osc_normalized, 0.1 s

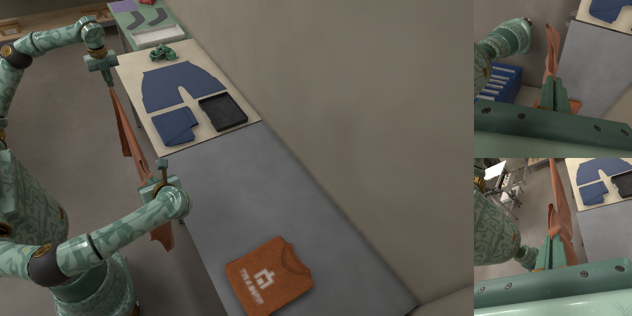R 500 -248 1441, -12 83 -54, 99 8 -10, 3. L 499 267 1460, 0 -12 -99, 100 0 0, 3. Base. Camera 471 -802 2193, 32 54 -78, 88 -47 4

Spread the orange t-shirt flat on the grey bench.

[0.006, -0.009, -0.124, 0.000, 0.000, 0.000, 0.96, 0.004, -0.012, -0.123, 0.000, 0.000, 0.000, 0.98, 0.000, 0.000, 0.000]
